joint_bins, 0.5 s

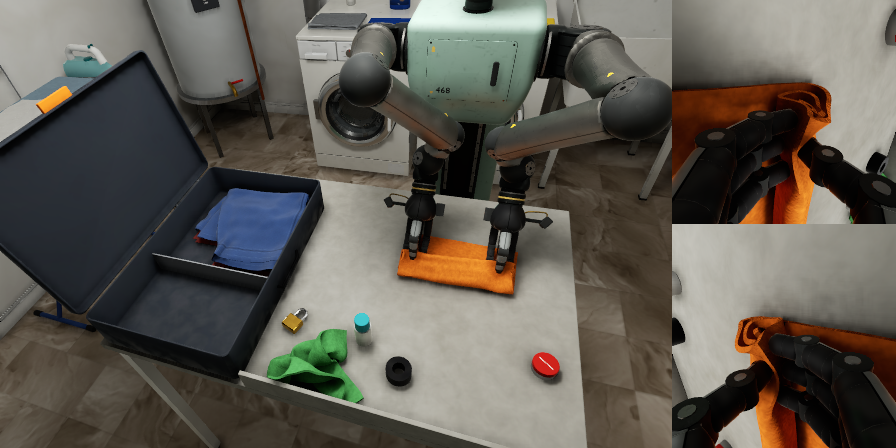R joints 106 -6 -131 132 -77 -42 51, 434 -60 36, 63 0 -78, -78 -1 -63, 6, tips 0 -18 144, 23 -2 144, 0 6 145, -23 -1 144. L joints 103 12 -133 140 -79 -53 43, 429 144 38, 62 0 -78, 78 -1 62, 7, tips 0 18 144, 23 1 145, 0 -7 147, -23 0 145. Torso joints 686. Base. Camera 1142 62 853, -65 -30 -70, -32 94 -10

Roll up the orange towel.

135 133 129 129 141 136 116 2 128 110 136 128 147 133 128 146 132 128 147 133 136 135 129 129 144 137 110 0 128 146 136 128 109 132 128 109 133 128 108 133 127 128 128 128
